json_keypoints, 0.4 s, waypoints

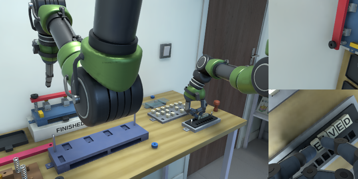R 404 -354 42, -5 -25 -97, -50 -83 24, 0, tips 0 -4 143, 12 19 147, -12 -22 98. L 637 221 302, 83 0 -55, -55 0 -83, 126, tips 0 75 145, 12 -74 147, -12 -74 147. Base. Camera -135 384 471, 76 -55 -34, -58 -82 2
{"right": {"points": [410.2, -323.5, 158.1, 409.2, -345.8, 39.7, 399.2, -362.3, 44.6], "thumb": [0.0, -4.1, 143.0], "index": [11.5, 19.1, 147.2], "middle": [-11.5, -21.6, 97.9]}, "left": {"points": [536.4, 221.3, 368.4, 596.2, 221.6, 241.3, 676.8, 221.2, 363.2], "thumb": [0.0, 75.2, 145.4], "index": [11.5, -74.1, 146.5], "middle": [-11.5, -74.1, 146.5]}, "base": [0.0, 0.0, 0.000]}

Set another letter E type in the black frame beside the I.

{"right": {"points": [410.5, -322.9, 157.4, 409.0, -345.9, 39.2, 398.9, -362.4, 44.3], "thumb": [0.0, -5.1, 143.5], "index": [11.5, 14.0, 143.9], "middle": [-11.5, -21.8, 98.2]}, "left": {"points": [536.1, 221.6, 368.5, 596.0, 221.9, 241.4, 676.5, 221.5, 363.3]}, "base": [0.1, -0.8, 0.000]}
